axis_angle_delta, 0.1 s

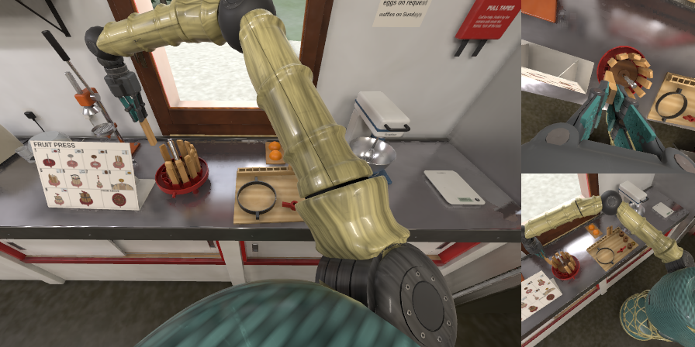R 937 -142 377, 0 -2 -100, -66 -75 1, 11. Base. Head -40 45. Camera 112 -51 752, 54 -46 -71, -64 -77 0

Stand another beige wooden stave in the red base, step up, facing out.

position: 0.1 0.5 -3.7; rotation: 0.51 -0.30 0.80 0.8; gripper: 0.0
base: 0.0 0.0 0.0
head: 0.1 0.0
